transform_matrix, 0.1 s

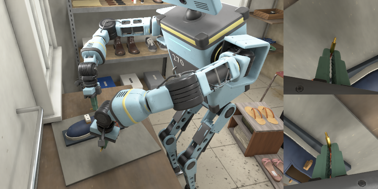R 535 -151 76, -1 26 -97, -59 -78 -20, 5. L 580 108 67, 7 -20 -98, 73 -66 19, 5. Base. Camera 748 771 784, -39 -73 -56, -89 45 2
right matrix: 0.805 -0.593 -0.005 0.535 -0.572 -0.779 0.258 -0.151 -0.157 -0.204 -0.966 0.076; gripper: 0.005
left matrix: 0.679 0.731 0.070 0.580 0.727 -0.657 -0.199 0.108 -0.099 0.186 -0.978 0.067; gripper: 0.005
base: 0.000 0.000 0.000

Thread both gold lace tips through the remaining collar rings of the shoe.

right matrix: 0.880 -0.473 -0.032 0.532 -0.391 -0.763 0.514 -0.148 -0.268 -0.440 -0.857 0.107; gripper: 0.000
left matrix: 0.791 0.599 0.128 0.571 0.588 -0.684 -0.431 0.091 -0.171 0.416 -0.893 0.096; gripper: 0.000
